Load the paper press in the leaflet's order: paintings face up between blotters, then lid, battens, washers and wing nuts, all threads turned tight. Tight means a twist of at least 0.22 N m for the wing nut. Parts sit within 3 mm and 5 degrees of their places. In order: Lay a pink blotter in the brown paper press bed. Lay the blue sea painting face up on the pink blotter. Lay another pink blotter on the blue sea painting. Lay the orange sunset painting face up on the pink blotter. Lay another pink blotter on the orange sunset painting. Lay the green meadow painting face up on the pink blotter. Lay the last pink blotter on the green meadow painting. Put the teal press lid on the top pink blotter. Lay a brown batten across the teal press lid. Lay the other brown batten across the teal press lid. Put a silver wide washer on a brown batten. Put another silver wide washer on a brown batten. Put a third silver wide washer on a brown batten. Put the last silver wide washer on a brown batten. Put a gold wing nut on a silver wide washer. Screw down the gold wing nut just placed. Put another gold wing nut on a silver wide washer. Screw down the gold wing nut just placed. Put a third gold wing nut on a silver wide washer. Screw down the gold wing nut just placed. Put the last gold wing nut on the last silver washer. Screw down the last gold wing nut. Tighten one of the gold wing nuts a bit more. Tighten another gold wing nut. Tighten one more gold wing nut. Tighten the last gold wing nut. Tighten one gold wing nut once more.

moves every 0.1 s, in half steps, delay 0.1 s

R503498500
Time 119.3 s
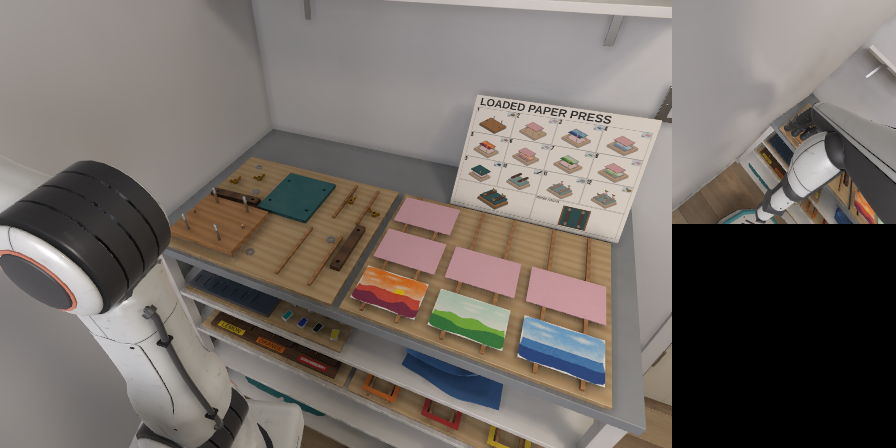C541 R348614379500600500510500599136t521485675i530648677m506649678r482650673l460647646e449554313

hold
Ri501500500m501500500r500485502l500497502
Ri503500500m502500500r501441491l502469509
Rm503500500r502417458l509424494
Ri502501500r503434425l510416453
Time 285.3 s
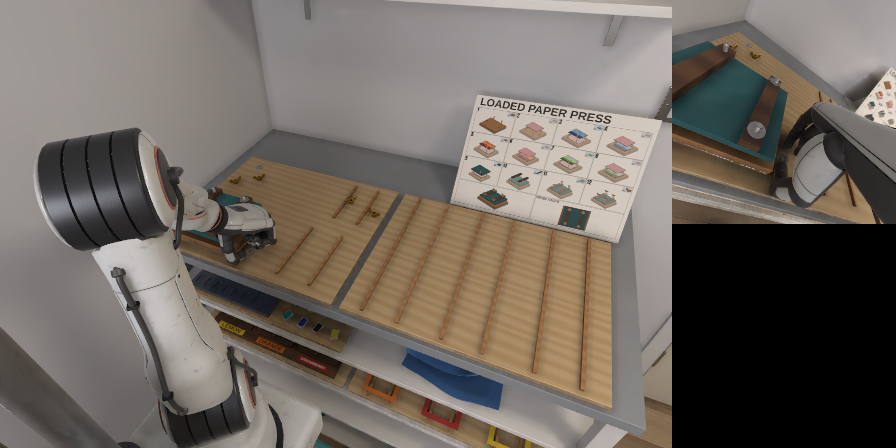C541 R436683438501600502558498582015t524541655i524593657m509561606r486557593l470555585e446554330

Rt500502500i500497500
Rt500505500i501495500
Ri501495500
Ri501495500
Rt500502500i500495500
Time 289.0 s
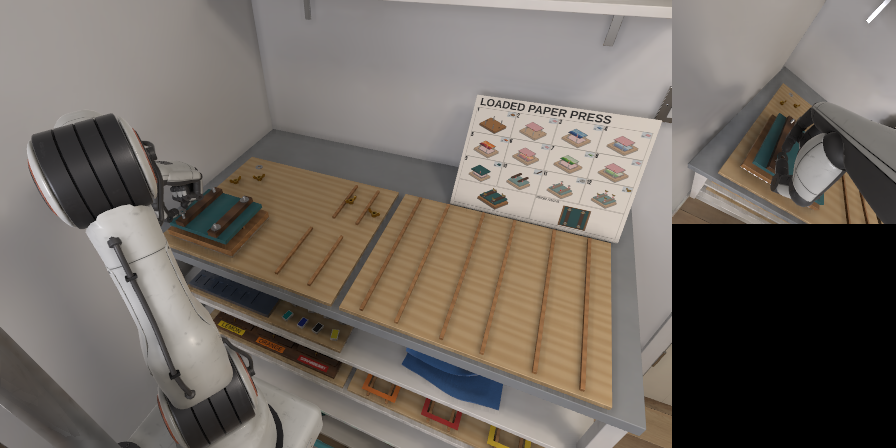C541 R393661454502600502543498590006t525546655i525584657m509564589r485561580l469559572e436556342

hold
hold
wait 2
R502500499t501508497i501492496l501500501
R502504499t501509496i501491495
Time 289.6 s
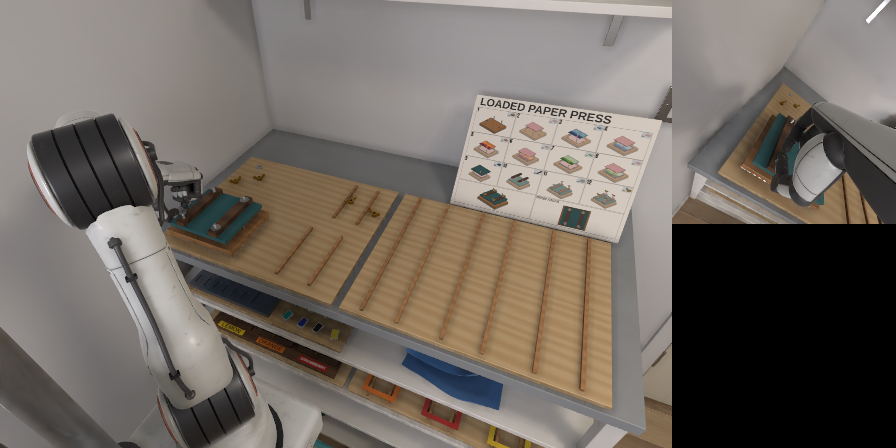C541 R393661454501600502543498590006t525546655i525584657m509564589r485561580l469559572e436556341

R502508499t501510496i502490495
R502506499
R502504499
R503504497
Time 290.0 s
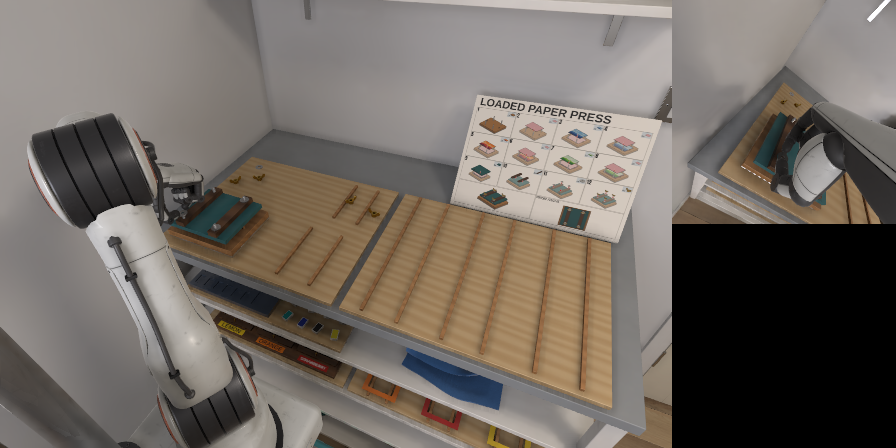C541 R393663455501600502543497590006t525546655i526583657m509564589r485561580l469559573e436557342

R503504497
R502504499
R502504499
R502506499
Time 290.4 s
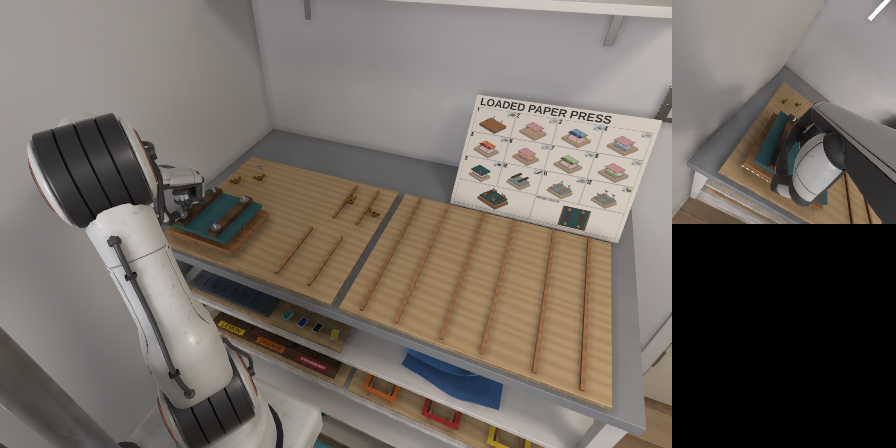C541 R394664454501600502543498590006t525546655i526583657m509564589r485561580l469559573e436557342

R502508499
R502510499
R502506499
R502498499
